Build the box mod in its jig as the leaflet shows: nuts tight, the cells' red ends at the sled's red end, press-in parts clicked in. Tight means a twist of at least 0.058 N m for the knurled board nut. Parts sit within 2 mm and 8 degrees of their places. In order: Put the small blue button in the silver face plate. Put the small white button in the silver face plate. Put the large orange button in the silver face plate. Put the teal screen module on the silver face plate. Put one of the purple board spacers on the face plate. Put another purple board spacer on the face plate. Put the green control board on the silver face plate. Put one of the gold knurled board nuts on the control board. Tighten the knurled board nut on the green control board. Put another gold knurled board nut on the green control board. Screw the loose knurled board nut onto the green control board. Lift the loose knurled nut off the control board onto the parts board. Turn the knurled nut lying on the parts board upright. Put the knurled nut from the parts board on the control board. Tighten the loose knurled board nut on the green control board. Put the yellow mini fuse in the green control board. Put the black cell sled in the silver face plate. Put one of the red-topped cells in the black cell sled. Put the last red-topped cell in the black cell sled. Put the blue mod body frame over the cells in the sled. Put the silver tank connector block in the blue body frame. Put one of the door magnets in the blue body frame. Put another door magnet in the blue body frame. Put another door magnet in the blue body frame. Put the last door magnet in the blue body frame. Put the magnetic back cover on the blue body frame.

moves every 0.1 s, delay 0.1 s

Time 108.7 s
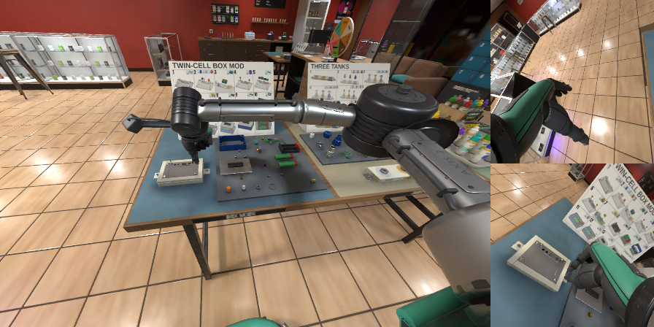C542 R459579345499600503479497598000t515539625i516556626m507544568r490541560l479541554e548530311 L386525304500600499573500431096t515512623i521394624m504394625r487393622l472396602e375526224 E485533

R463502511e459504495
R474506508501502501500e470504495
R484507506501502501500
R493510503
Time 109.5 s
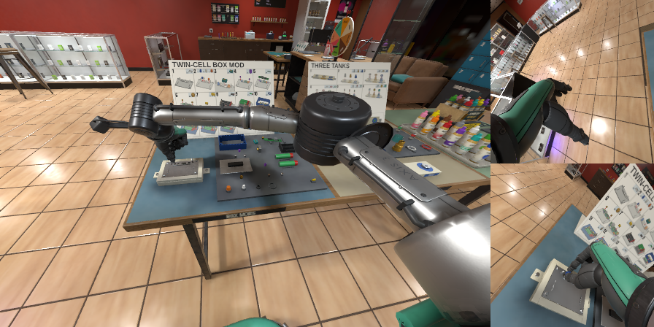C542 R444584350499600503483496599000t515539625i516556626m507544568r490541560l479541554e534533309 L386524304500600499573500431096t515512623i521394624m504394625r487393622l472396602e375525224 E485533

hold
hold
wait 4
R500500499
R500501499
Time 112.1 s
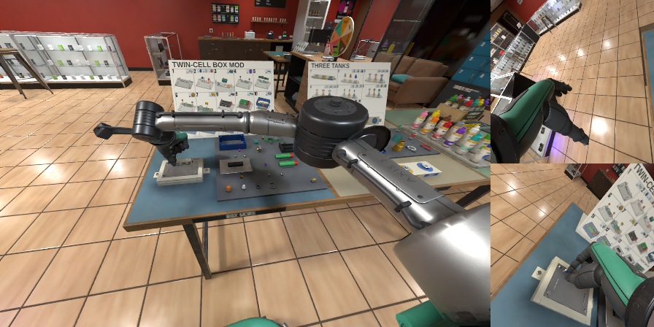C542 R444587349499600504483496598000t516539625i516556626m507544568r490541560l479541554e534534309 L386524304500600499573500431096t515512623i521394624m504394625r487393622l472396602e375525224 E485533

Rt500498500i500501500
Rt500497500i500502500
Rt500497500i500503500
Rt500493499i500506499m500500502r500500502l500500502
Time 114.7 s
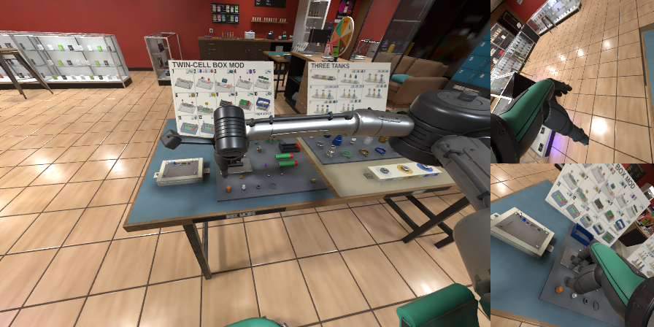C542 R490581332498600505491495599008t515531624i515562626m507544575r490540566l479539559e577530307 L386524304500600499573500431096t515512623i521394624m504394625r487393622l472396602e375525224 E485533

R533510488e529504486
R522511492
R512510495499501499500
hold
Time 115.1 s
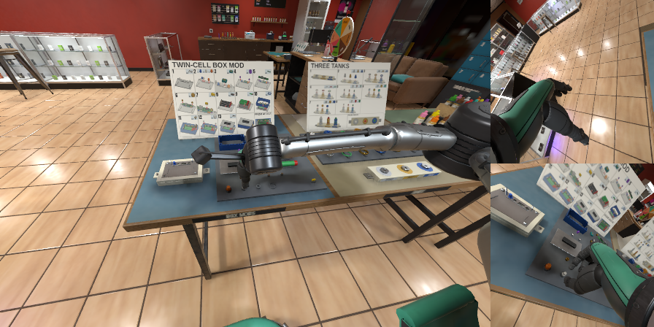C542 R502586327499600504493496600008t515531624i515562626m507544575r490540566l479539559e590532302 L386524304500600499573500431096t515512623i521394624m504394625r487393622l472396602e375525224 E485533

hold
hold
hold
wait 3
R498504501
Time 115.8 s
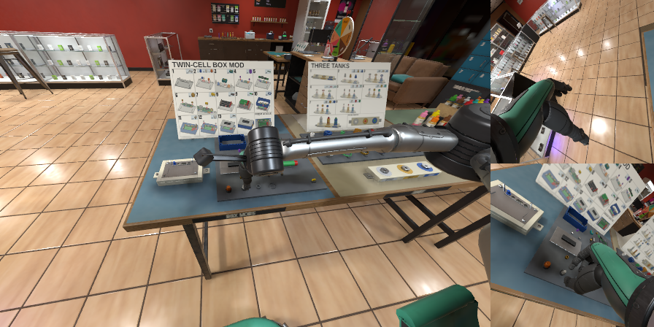C542 R502586327499600504494496600008t515531624i515562626m507544575r490540566l479539559e590532301 L386524304500600499573500431096t515512623i521394624m504394625r487393622l472396602e375525224 E485533

R496508503t500502500i500498500
R496510502t501505499i501495499m500500499r500500499
R498508501t500502500i500499500r500500501
R500505500r500500501
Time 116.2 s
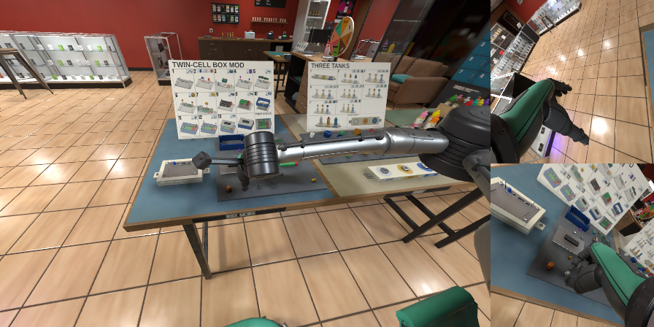C542 R501589328499600503493497600003t515533624i516559625m507544574r490540566l479539559e589533302 L386524304500600499573500431096t515512623i521394624m504394625r487393622l472396602e375525224 E485533

hold
hold
Rt500502500i500496500
Rt500505500i501494500
Ri501494500
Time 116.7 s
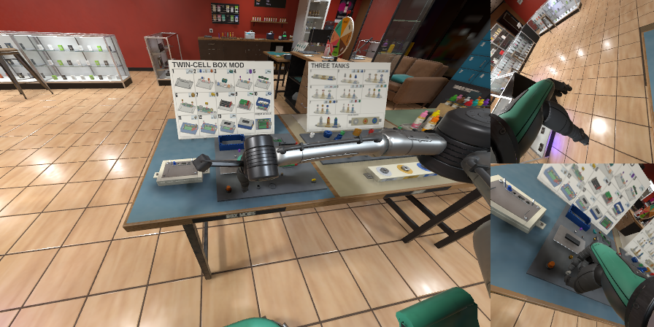C542 R501590328499600504494496600004t515533624i515560626m507544574r490540567l479539559e589534302 L386524304500600499573500431096t515512623i521394624m504394625r487393622l472396602e375525224 E485533

Rt500505500i501494500
Rt500505500i500499499
Rt501503499i501494498r500500499
Rt500504498i501493497m500500497r500500497l500500498
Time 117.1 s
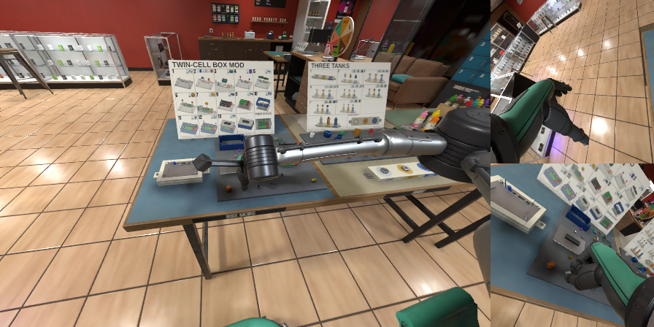C542 R501590328499600504494496600000t515537625i516556627m507544574r490540567l479539559e589534302 L386524304500600499573500431096t515512623i521394624m504394625r487393622l472396602e375525224 E485533

hold
R500500499i500496498m500500497r500500497l500500497
Rt501505498i501497498m500500497r500500497
hold
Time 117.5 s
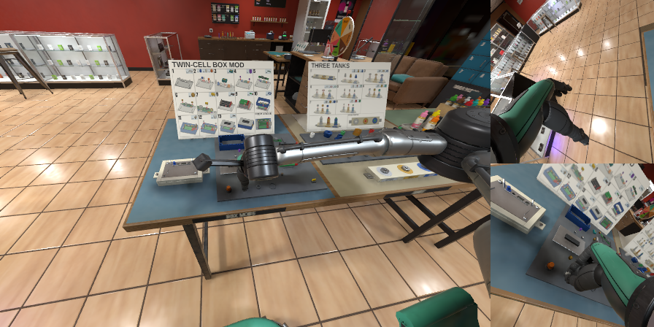C542 R501590328499600504494496600000t515536625i516553626m507544571r490540564l479539557e589534302 L386524304500600499573500431096t515512623i521394624m504394625r487393622l472396602e375525224 E485533

Rm500500498r500501498l500501499
R500496499
R500493498
R500493498
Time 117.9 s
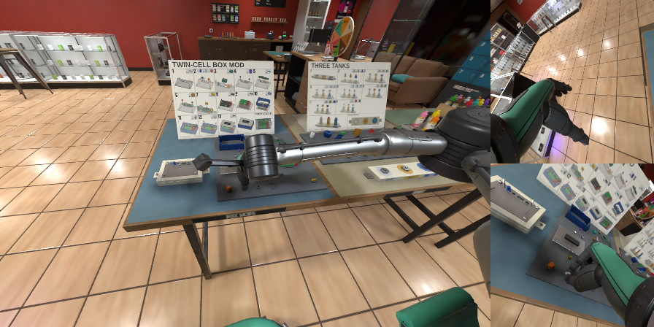C542 R501589328499600504494496600000t515535624i517553626m507544568r490541561l478540555e589533302 L386524304500600499573500431096t515512623i521394624m504394625r487393622l472396602e375525224 E485533

R498495500
R491492504500499500500
R481488508
R468487513500498500500e471492513
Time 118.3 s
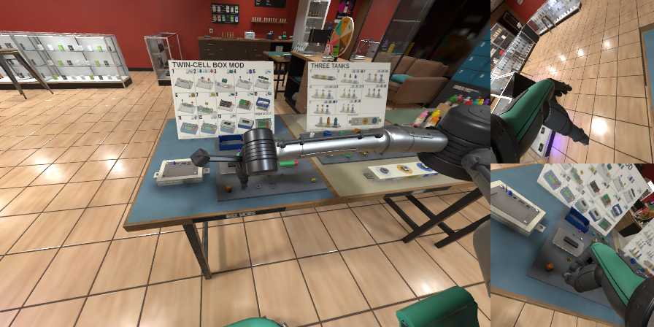C542 R500587329499600504493496600000t515535624i517552626m507544568r490541561l478540555e588533303 L386524304500600499573500431096t515512623i521394624m504394625r487393622l472396602e375525224 E485533

R458488517500497500500e461492515
R452490519e455494515
R451493520500498501500e455497512
R451494520501498501500
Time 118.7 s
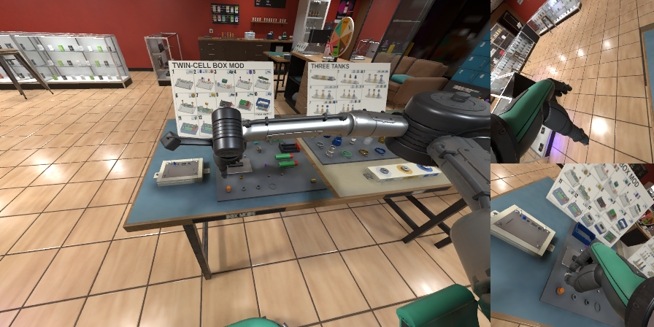C542 R481582336500600503490497599000t515535624i517552626m507544568r490541561l478540555e568530310 L386524304500600499573500431096t515512623i521394624m504394625r487393622l472396602e375526224 E485533

R451495520501498501500
R452498519501497501500
R452500519
R457503517501498500500e458502497
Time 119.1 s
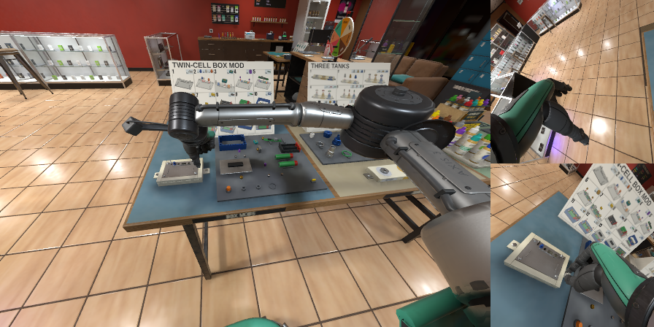C542 R461580344499600503486497599000t515535624i517552626m507544568r490541561l478540555e549531311 L386524304500600499573500431096t515512623i521394624m504394625r487393622l472396602e375525224 E485533

R464504515501498500500e463503496
R475506511501498501500e476503496
R485508506
R494507503501499501500t502507499i500499499l501500499
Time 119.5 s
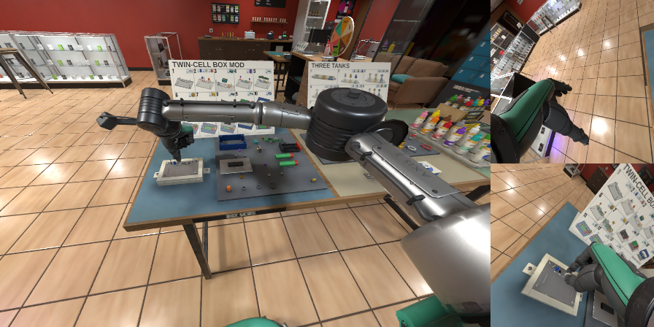C542 R448582349499600503484497599000t515535624i517552626m507544568r490541561l478540555e538531310 L386524304500600499573500431096t515512623i521394624m504394625r487393622l472396602e376525224 E485533

R499507501
hold
R500501500
hold
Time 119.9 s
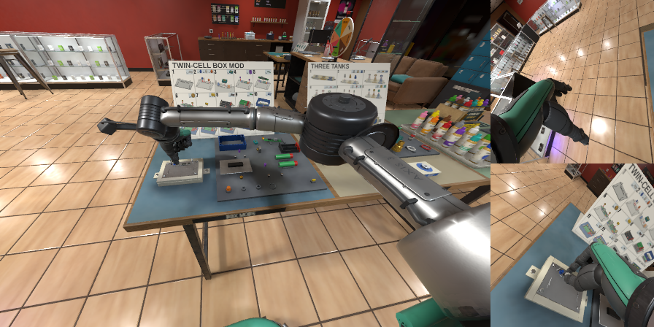C542 R447585350498600503483496599000t515535625i517552626m507544568r490541561l479540554e536533309 L386524304500600499573500431096t515512623i521394624m504394625r487393622l472396602e375525224 E485533

hold
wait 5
R500500501
R500501502
R500503502
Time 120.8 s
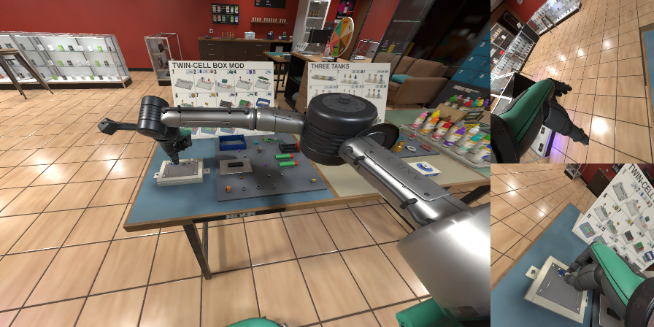C542 R447585351498600504483496599000t515535625i517552626m507544568r490541561l479540554e536533309 L386524304500600499573500431096t515512623i521394624m504394625r487393622l472396602e375525224 E485533

R500503501
R500502500
R500501500
R500501500
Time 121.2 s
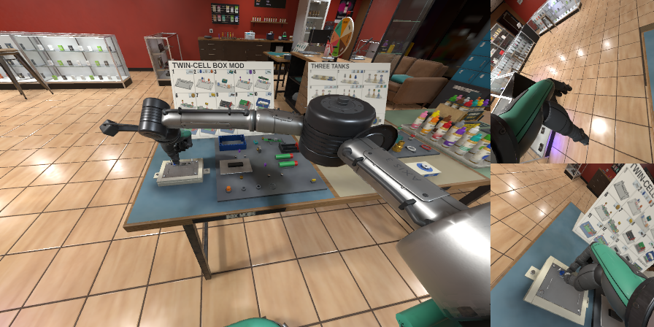C542 R446586351498600504483496598000t515535625i517552626m507544568r490541561l479540554e536534309 L386524304500600499573500431096t515512623i521394624m504394625r487393622l472396602e375525224 E485533

R500502500
hold
R500502500
hold
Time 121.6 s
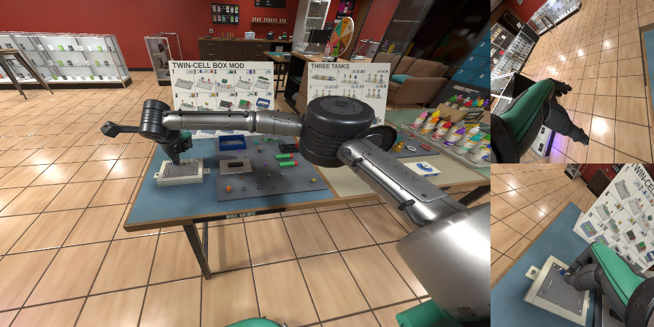C542 R446587351498600504483496598000t515535625i517552626m507544568r490541561l479540554e536534309 L386524304500600499573500431096t515512623i521394624m504394625r487393622l472396602e375525224 E485533

R501502499
hold
hold
R500500500
hold
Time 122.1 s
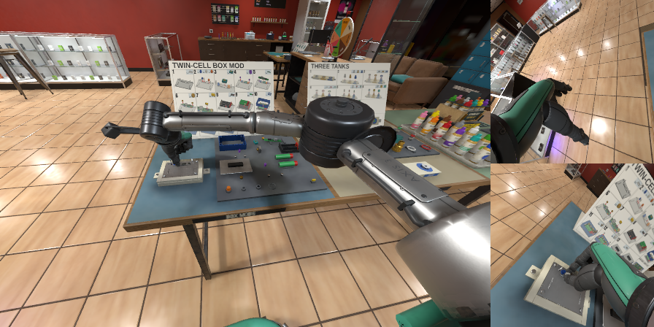C542 R447588351498600504483496599000t516535625i517552626m507544568r490541561l479540554e536534309 L386524304500600499573500431096t515512623i521394624m504394625r487393622l472396602e375525224 E485533

hold
Rt501504499i500499500
Rt501500500i500501500
Rt500499500
Rt500498500i500501500
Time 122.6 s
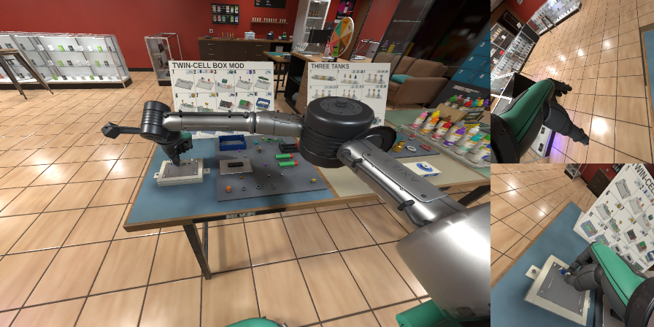C542 R446588351498600504483496598000t516534625i517553626m507544568r490541561l479540554e536534309 L386524304500600499573500431096t515512623i521394624m504394625r487393622l472396602e375525224 E485533

Rt500498500i499503501
Rt500498500i499505501
Rt500494499i498514500m500500502r500500502l500500502
Ri499512500m500500504r500499503l500499502
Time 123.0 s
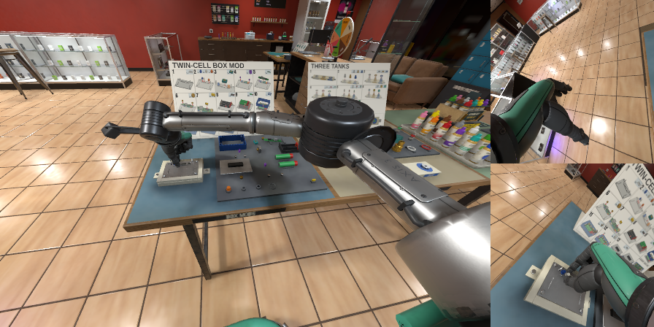C542 R446588351498600503483496598003t515531625i516554626m507544568r490541561l479540554e536534309 L386524304500600499573500431096t515512623i521394624m504394625r487393622l472396602e375525224 E485533

Rt500498499i499507499m500500505r500499504l500498503
Rt500502500i500501499m499500502r500500502l500499503
Rt500505500m499500502r500500502
hold
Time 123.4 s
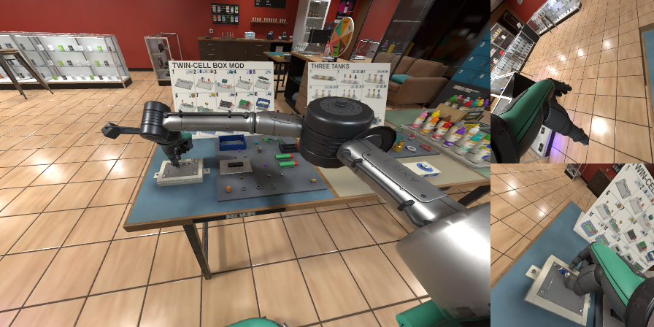C542 R446588351498600504483496598010t515528624i515562625m506544573r490540564l478538558e536534309 L386524304500600499573500431096t515512623i521394624m504394625r487393622l472396602e375525224 E485533

Rl500500501
Rr500500501
hold
R500497500
R500493500
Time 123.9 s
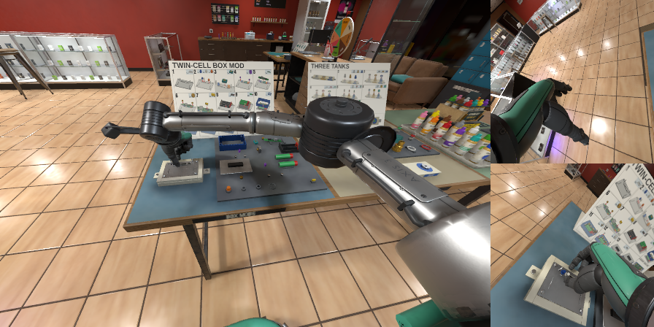C542 R446588351498600504483496598007t515532624i516562625m506544574r490540566l478539559e536534309 L386524304500600499573500431096t515512623i521394624m504394625r487393622l472396602e375525224 E485533

R505489497t500498500i500502500
R515488491500501500500
R527489485500503500500
R539492478500503500500i499501500e538491504
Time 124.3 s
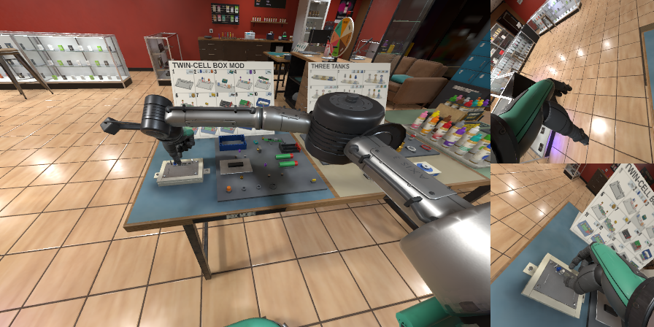C542 R450583349498600504484496599009t515530624i516563625m506544574r490540566l478539559e539533310 L386524304500600499573500431096t515512623i521394624m504394625r487393622l472396602e376525224 E485533

R547495473499503500500
R550498471499503500500
R550501471499503499500
R549503472499503499500
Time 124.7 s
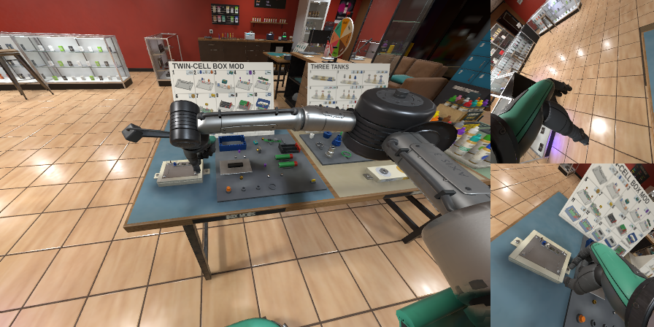C542 R472582337498600504489496599009t515530624i515564625m506544574r490540566l478539559e562531311 L386525304500600499573500431096t515512623i521394624m504394625r487393622l472396602e375526224 E485533

R545506474499503499500e540500493
R540508477e535498491
R531508482499502499500e526501492
R521508488
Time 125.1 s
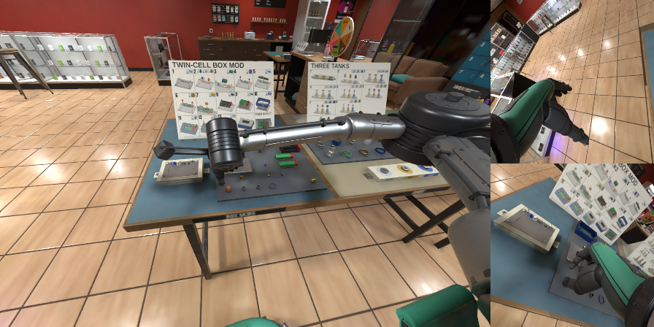C542 R487584328498600504492496600009t515530624i515564625m506544574r490540566l478539559e574531308 L386524304500600499573500431096t515512623i521394624m504394625r487393622l472396602e375525224 E485533

R512509493499502499500
R504504497
hold
hold
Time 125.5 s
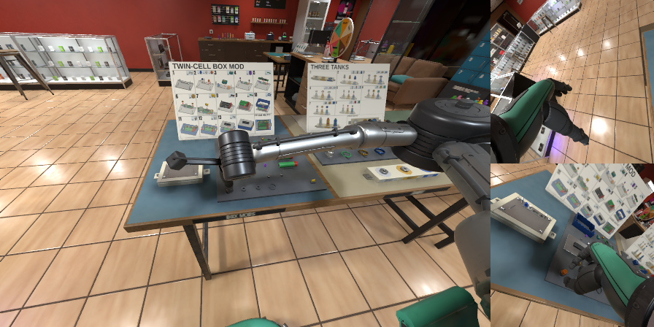C542 R491587326499600503494496600009t515530624i515564625m506544574r490540566l478539559e578532307 L386525304500600499573500431096t515512623i521394624m504394625r487393622l472396602e375526224 E485533

hold
hold
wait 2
R499504502
R497508504t500501500i500499500
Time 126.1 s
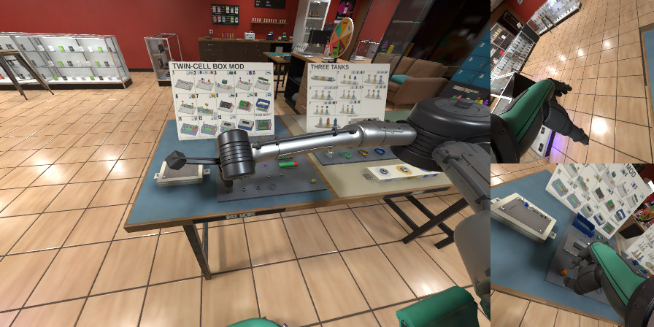C542 R491587326499600503494497600009t515530624i515564625m506544574r490540566l478539559e578533307 L386525304500600499573500431096t515512623i521394624m504394625r487393622l472396602e375526224 E485533

R497510503t500504499i500497499m500500499r500500499l501501499
R499509501t500501500i500499500m500499500r499500500l501500500
Rt500503499i500498499r500500499
Rt500503500i500498500m500500498r500501498l500500498
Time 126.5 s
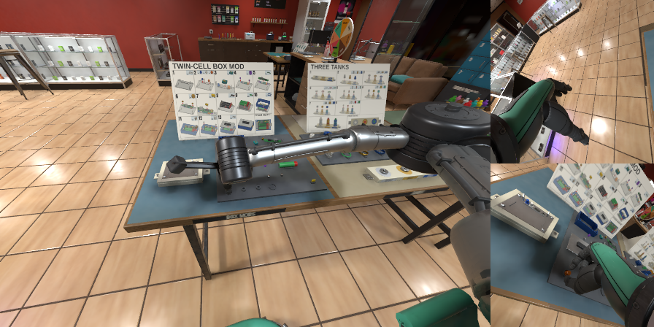C542 R490591327499600503494497600006t515532624i515562625m506543574r490540566l479539559e578534307 L386525304500600499573500431096t515512623i521394624m504394625r487393622l472396602e375526224 E485533

Rt500503499m500500497r500500497
Rt500502501i500499501m500500501r500500501l500500501
R500500500t500502501i500498501
Ri500497501
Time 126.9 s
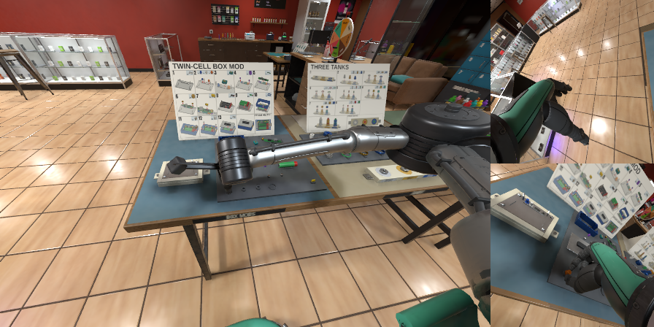C542 R490591327499600503494497600002t515535624i516560625m506543574r490540565l479539559e577534307 L386525304500600499573500431096t515512623i521394624m504394625r487393622l472396602e375526224 E485533

Rt500505500i501495500
Rt500501500
Rt500505498i501495498m500500499r500500499l500500499
Rt500505498m500500497r500500497l501501498
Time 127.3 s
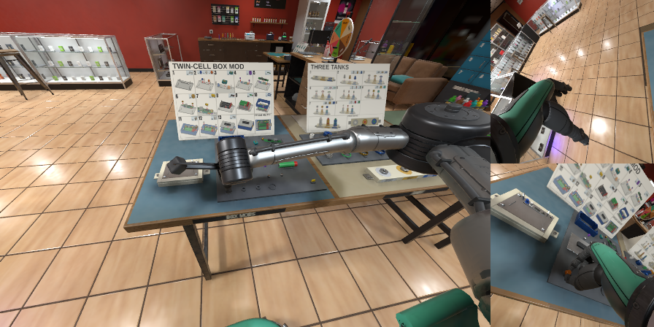C542 R490591327499600503494497600000t515536625i516558626m506543574r490540566l479539560e577534307 L386525304500600499573500431096t515512623i521394624m504394625r487393622l472396602e375526224 E485533

Rt500508498i500494498l501500497
Rm500500497r500500497l501500497
Rt501506499m500500497r500500497l500500498
hold
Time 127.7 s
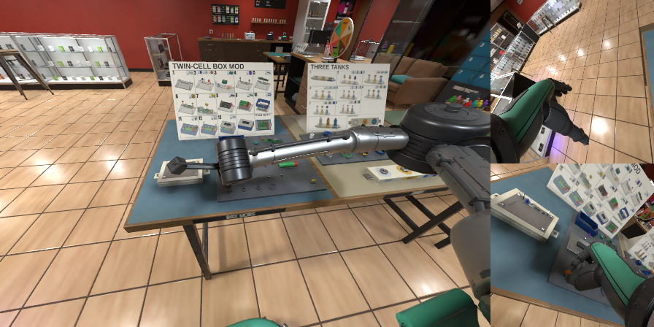C542 R490591327499600503494497600000t515537625i516558626m506544571r490540563l479539556e577534307 L386525304500600499573500431096t515512623i521394624m504394625r487393622l472396602e375526224 E485533

R500498500
R500494500t501506498i501494498m500500498r500501499l500501499
R496490503500499500500
R490487507500498500500
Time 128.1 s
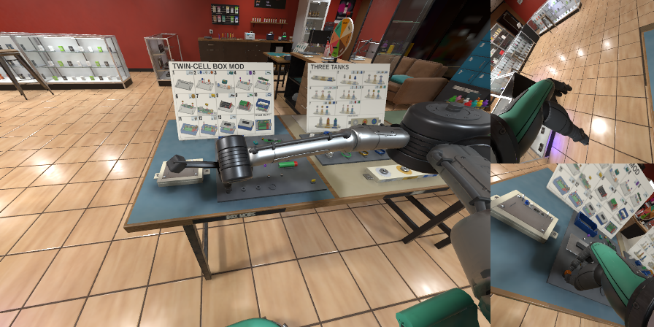C542 R490589327499600503493496600000t515536625i516557626m506544568r490541561l479540555e577533307 L386525304500600499573500431096t515512623i521394624m504394625r487393622l472396602e375526224 E485533

R480486514500498500500
R470486522500498500500e475491507
R464488526500497500500
R462490527501497500500
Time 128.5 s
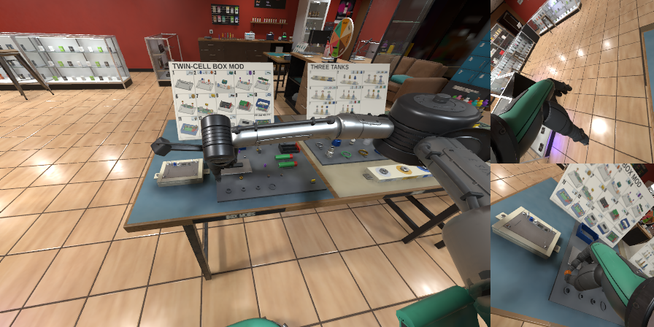C542 R478583335499600503490497599000t515536625i516557626m506544568r490541560l479540555e567531310 L386525304500600499573500431096t515512623i521394624m504394625r487393622l472396602e375526224 E485533

R462492527501497501500
R462493528501497501500
R465496526500497501500
R469499523
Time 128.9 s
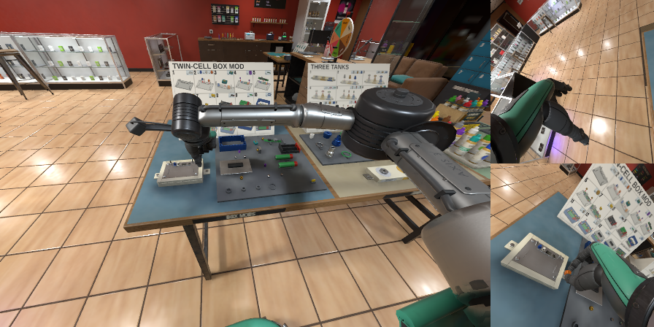C542 R465581345499600503486497599000t515536625i516557626m506544568r490541560l479540555e556531311 L386525304500600499573500431096t515512623i521394624m504394625r487393622l472396602e375526224 E485533

R476502517501498501500e475500500
R484504512
R491507507501498500500
R497511503
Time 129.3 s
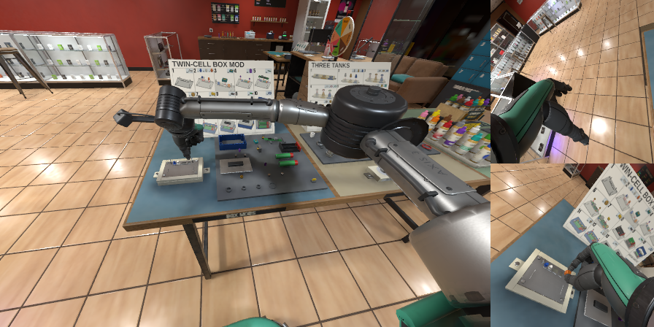C542 R456581351499600503484497599000t515536625i516557626m506544568r490541560l479540555e546530311 L386524304500600499573500431096t515512623i521394624m504394625r487393622l472396602e376525224 E485533

R500512500
hold
hold
hold
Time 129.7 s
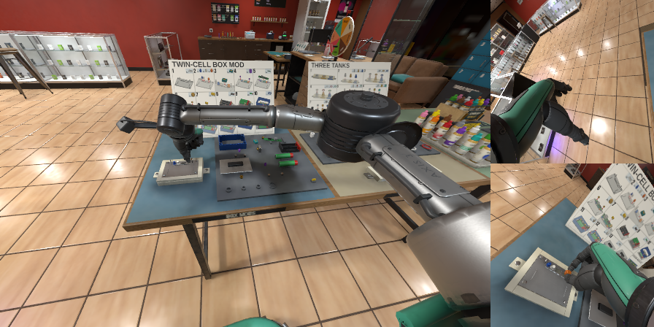C542 R455584352499600503483496598000t515536625i516557626m506544568r490541560l479540555e545532311 L386524304500600499573500431096t515512623i521394624m504394625r487393622l472396602e375525224 E485533

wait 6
R500501499
R500502499
R500503499
hold
R500502500
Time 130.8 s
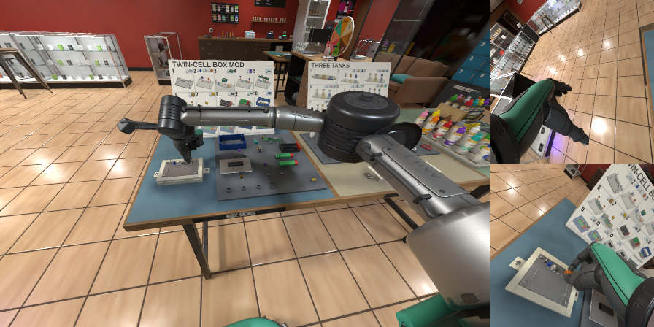C542 R455585351499600503483496598000t515536625i516557626m506544568r490541560l479540555e545533311 L386524304500600499573500431096t515512623i521394624m504394625r487393622l472396602e375525224 E485533

R500502500
R500502500
R500502499
R500502499
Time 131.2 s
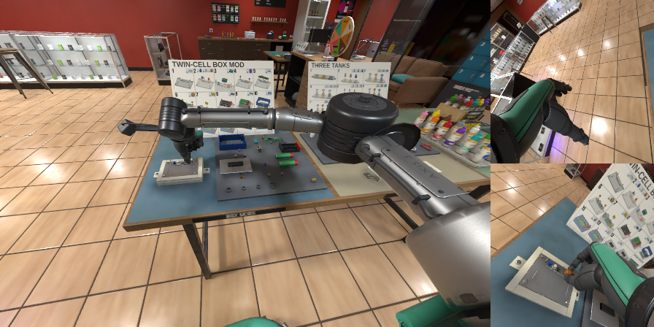C542 R455586351499600503483496598000t515536625i516557626m506544568r490541560l479540555e545533311 L386524304500600499573500431096t515512623i521394624m504394625r487393622l472396602e375525224 E485533

R500502500
hold
R500502500
hold
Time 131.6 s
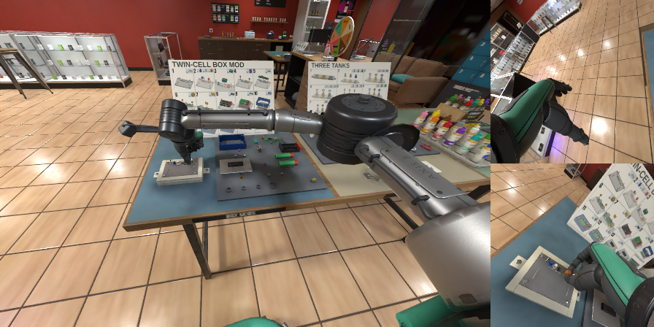C542 R455587351499600503483496598000t515536625i516557626m506544568r490541560l479540555e545534311 L386524304500600499573500431096t515512623i521394624m504394625r487393622l472396602e375525224 E485533

hold
hold
Rt501503499i500497499
Rt499500500i500499500
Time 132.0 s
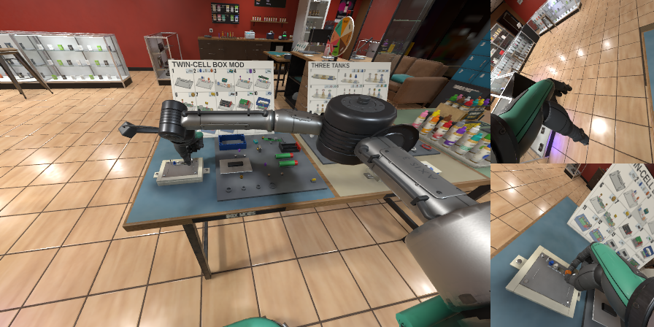C542 R455587351499600503483496598000t515536625i516557626m506544568r490541560l479540555e545534311 L386524304500600499573500431096t515512623i521394624m504394625r487393622l472396602e375525224 E485533

Rt500499500i500501500
Rt500498500i500502500
Ri500502500
Rt500497500i499503500
